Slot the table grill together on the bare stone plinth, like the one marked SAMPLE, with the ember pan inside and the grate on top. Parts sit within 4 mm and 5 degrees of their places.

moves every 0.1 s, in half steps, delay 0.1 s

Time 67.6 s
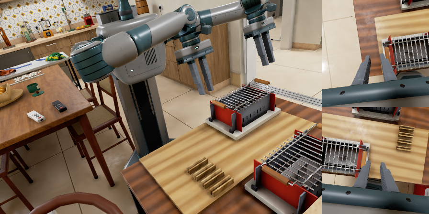C529 R523591428516595474414500448028e441537399 L599592471517594472414500449028e615548568

R467482491 L519482525
R482492496
R492496498500500500500
hold
hold
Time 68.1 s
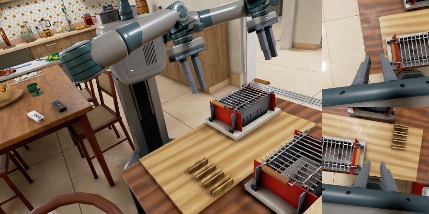C529 R519589426516595474414500448028e438536398 L602590474517595472414500449028e615548571

hold
hold
hold
hold
hold
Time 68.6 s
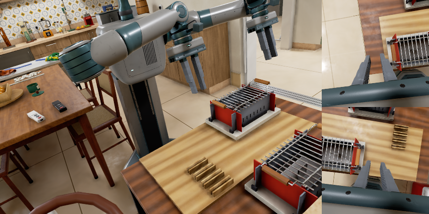C529 R519589426516595474414500448028e438536398 L602590474517595472414500448028e615548571

hold
hold
hold
hold
hold
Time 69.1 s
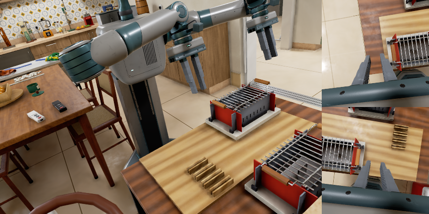C529 R519589426516595474414500448028e438536398 L602590474517595472414500448028e615548571

done
